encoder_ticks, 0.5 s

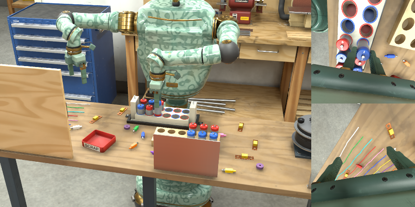R joints 119 89 -107 124 -125 115 -145, 348 -411 178, 0 0 -100, 62 78 0, 110. L joints 98 9 -100 102 118 -97 32, 390 -21 104, 0 0 -100, 100 0 0, 31. Torso joints 340. Base. Camera 1828 294 917, -85 -19 -49, -21 98 -1
3402,3060,827,3460,627,3358,402,110,3160,2154,915,3209,3395,949,2410,31,340,0,0,2048

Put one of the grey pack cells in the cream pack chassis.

3402,3059,827,3459,627,3358,402,110,3123,2150,897,3199,3342,969,2404,0,341,0,0,2048
